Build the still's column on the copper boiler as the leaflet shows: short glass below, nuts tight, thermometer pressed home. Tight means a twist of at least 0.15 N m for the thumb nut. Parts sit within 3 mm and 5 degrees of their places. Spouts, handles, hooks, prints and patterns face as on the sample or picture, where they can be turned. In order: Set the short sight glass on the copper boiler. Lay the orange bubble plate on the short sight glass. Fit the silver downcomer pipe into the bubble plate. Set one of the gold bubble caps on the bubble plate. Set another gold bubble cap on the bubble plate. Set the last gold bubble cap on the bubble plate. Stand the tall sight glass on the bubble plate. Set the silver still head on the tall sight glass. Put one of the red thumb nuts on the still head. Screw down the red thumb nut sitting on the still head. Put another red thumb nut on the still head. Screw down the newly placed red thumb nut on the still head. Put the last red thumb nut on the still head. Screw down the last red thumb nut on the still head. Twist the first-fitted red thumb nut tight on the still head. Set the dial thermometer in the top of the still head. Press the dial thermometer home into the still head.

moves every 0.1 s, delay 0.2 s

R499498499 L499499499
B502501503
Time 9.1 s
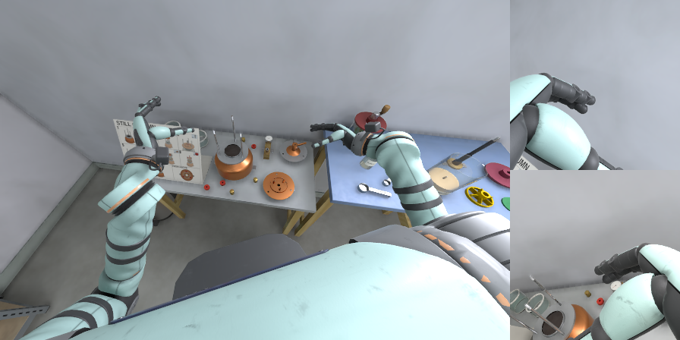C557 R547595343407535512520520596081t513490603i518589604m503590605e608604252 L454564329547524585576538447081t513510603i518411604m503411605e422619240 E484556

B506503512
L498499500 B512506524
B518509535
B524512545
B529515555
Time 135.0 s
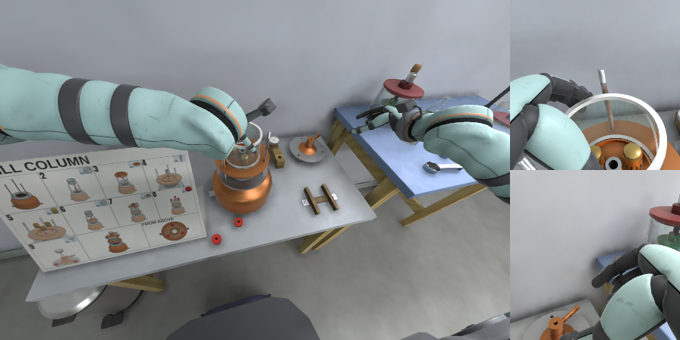C552 R576568349443570543553490584037t513505605i513573605m505537563e633558252 L496569332544583534558503418081t512518599i519405602m503408604e419524279 E486537

Lt500499500
Lt501499501i499500500
Li499500500
hold
hold
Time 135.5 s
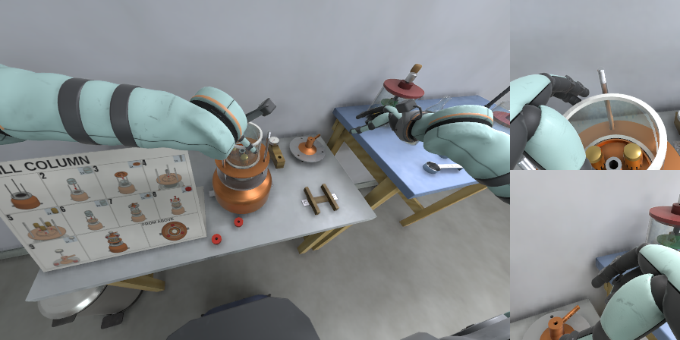C552 R576568349443570543553490584037t513505605i513573605m505537563e633558252 L496569332544583534558503418081t512521598i518401598m503401600e419524279 E486537

R501506503499502503500t500503500i500495500 L499489498
R502516508498504506500 L499480498t500497502i500504503m500502502
R504527514498506510500t500503500 L500477494500503502500t500492505i500510506m500508505
R506538520497508514500t500503500e492533508 L502478487500508504500t500488505i500514506m500512505
R507547525496510518500t500503500e486543512 L503482477500515507500t500490504i500516504m500513503
R505553528495512520500i500495500m500500499e480548514 L503487468499520511500t500489503i500512502m500511502
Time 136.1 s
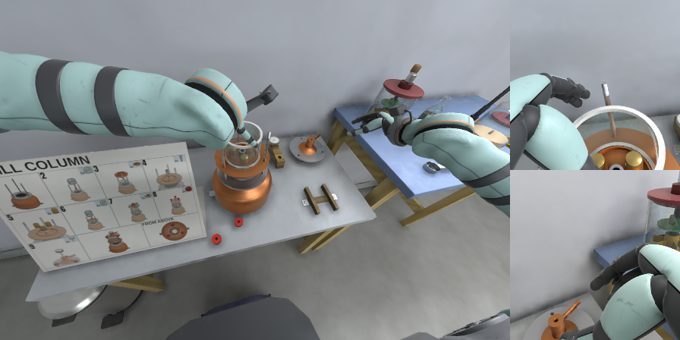C552 R578576353439566545558498581032t513508605i513568605m505537563e632562254 L496562331543584533556504417081t513518600i518404601m503403602e418520278 E486537

R501550526495511518500t500501500i499500500m500500499 L501492464499522512500t500490502i500509501m500510501
R499542522496509515500t500503500i500497500 L499497463499523512500t500493501i500510500m500513501
R497530516497506510500t500501500i500502500m500500501 L496501464499524513500i500511500m500512500
R496519510498504506500m500500501 L492505467499524513500t500494500i500510500m500512500
R497508505 L487510469499524512500t500489500i500504500m500505500
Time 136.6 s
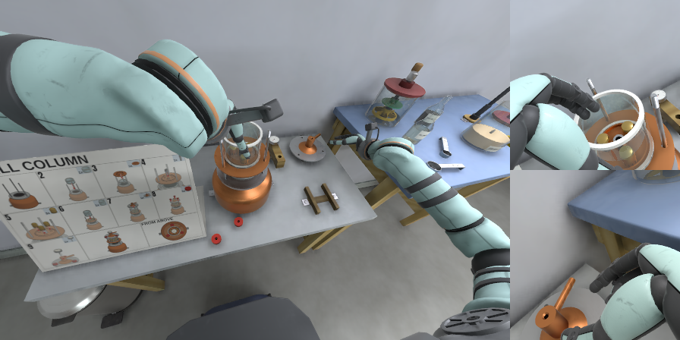C552 R579601368429548552568526568028t513511605i513566605m505537562e622584260 L497556314536592518522511403066t513502605i517424606m503422606e412515273 E486537

L484514471498523512500t500489500i500504500m500505500
L479518474498523512500t500490500
L476521476499523512500t500498500i500505500m500504500
L474523478499522512500i500501500m500501500
L474522480499520511500t500500499
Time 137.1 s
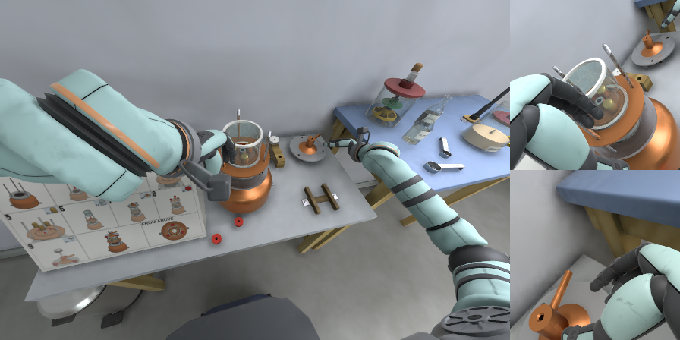C552 R578607371429545554569531566028t513511605i513567605m505537563e618588262 L489564298518598505475509404044t513490605i517434606m503434606e400520268 E486537

L480516484499515508500t500497500
L487509489499510506500t500497500
L494504494
R500499499
L500499499500500500500
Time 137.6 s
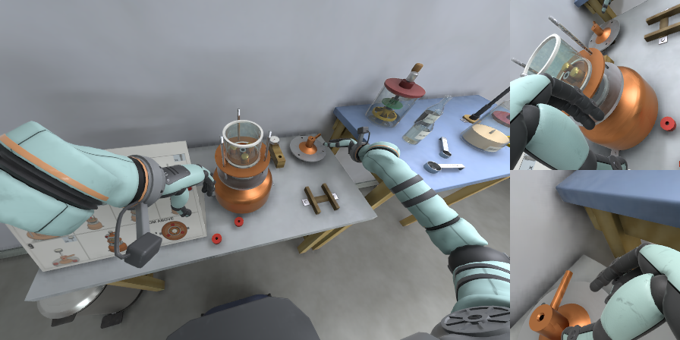C552 R579607371429545554569531566028t513511605i513567605m505537563e619588262 L477574288501600501444501417040t513488605i517435606m503435606e390527260 E486537

hold
R498498499 L499498499
R493503503
R487509507
R483513511500501500500
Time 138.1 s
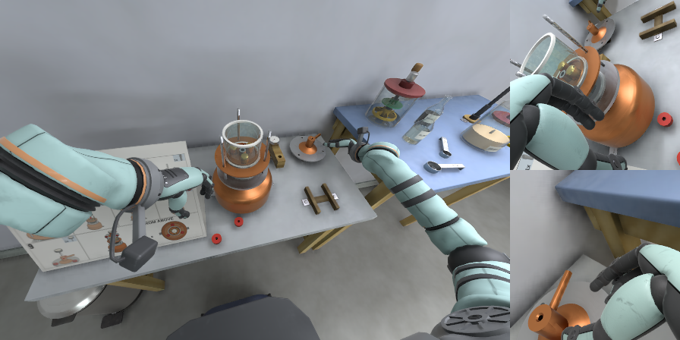C552 R578607371429545554569531566028t513511605i513567605m505537563e618588262 L477574288500600500443500418039t513487605i517435606m503435606e389527260 E486537

R480514513
R481511512
R483506511
R487501510
R491499508
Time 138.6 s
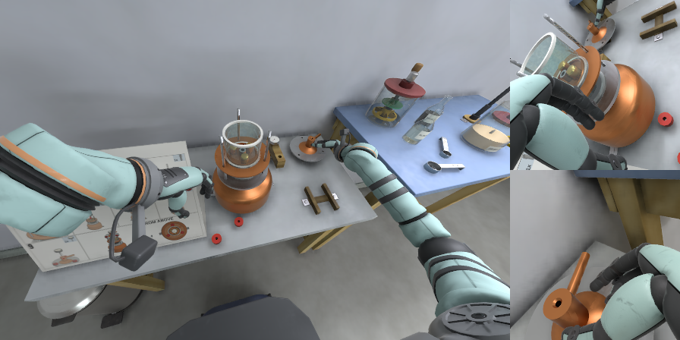C552 R570614377429545554569531565028t513511605i513567605m505537563e610595268 L477574288500600500443500417039t513487605i517435606m503435606e389527260 E486537

R495499504
hold
hold
Rt500503499i500497500
Rt500508500i500491500
